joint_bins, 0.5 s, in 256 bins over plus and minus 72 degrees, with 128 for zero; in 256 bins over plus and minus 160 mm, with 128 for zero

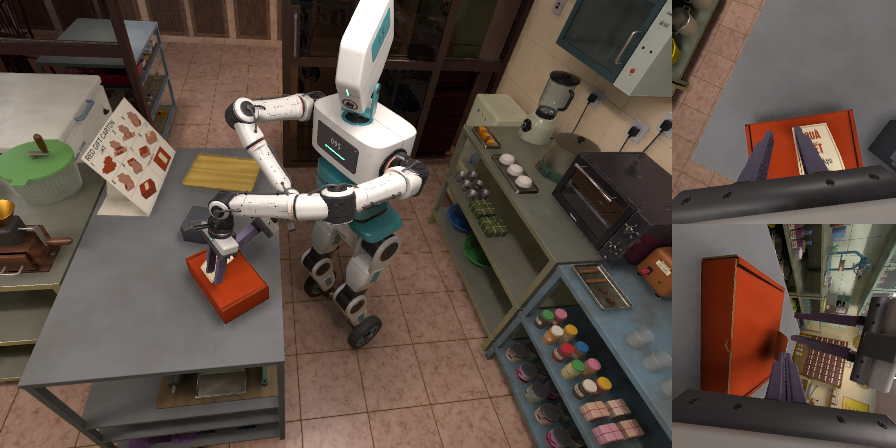R joints 104 0 -131 111 28 -84 45, 550 -3 143, 91 2 -41, 41 0 91, 0. L joints 102 7 -114 60 101 -69 53, 626 54 138, 24 1 -97, 2 -100 0, 40. Torso joints 384. Base. Camera 828 752 1073, -49 -50 -71, -78 62 9

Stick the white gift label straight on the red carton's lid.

116 128 128 127 119 121 128 0 122 111 125 110 131 129 128 79 129 128 128 128
